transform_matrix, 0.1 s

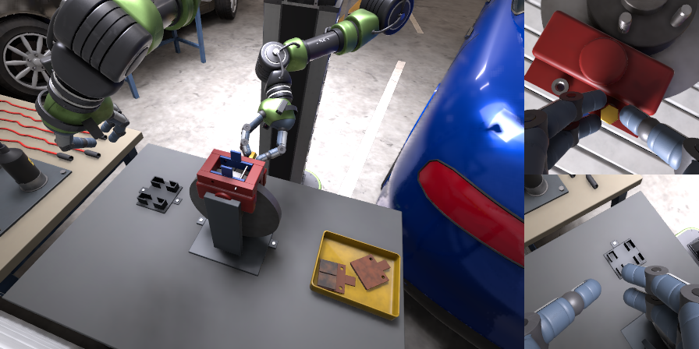R 641 -208 348, -36 -40 -84, -86 49 13, 17, tips 0 -18 145, 12 17 147, -12 17 147. L 500 42 259, 91 -17 -39, 1 92 -38, 13, tips 0 15 144, 12 -13 146, -12 -16 146. Base. Camera 912 180 675, -64 -18 -74, -31 95 3
right matrix: -0.362 -0.860 -0.359 0.641 -0.774 0.492 -0.398 -0.208 0.520 0.134 -0.844 0.348; gripper: 0.017; thumb: 0.000 -0.018 0.145; index: 0.012 0.017 0.147; middle: -0.012 0.017 0.147
left matrix: -0.424 0.008 0.906 0.500 -0.343 0.924 -0.168 0.042 -0.838 -0.382 -0.389 0.259; gripper: 0.013; thumb: 0.000 0.015 0.144; index: 0.012 -0.013 0.146; middle: -0.012 -0.016 0.146
base: 0.000 0.000 0.000

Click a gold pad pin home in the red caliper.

right matrix: -0.363 -0.860 -0.359 0.640 -0.774 0.492 -0.398 -0.208 0.519 0.133 -0.844 0.348; gripper: 0.018; thumb: 0.000 -0.018 0.144; middle: -0.012 0.017 0.146
left matrix: -0.423 0.007 0.906 0.498 -0.343 0.924 -0.168 0.042 -0.838 -0.382 -0.389 0.259; gripper: 0.027; thumb: 0.000 0.021 0.145; index: 0.012 -0.022 0.146; middle: -0.012 -0.023 0.146
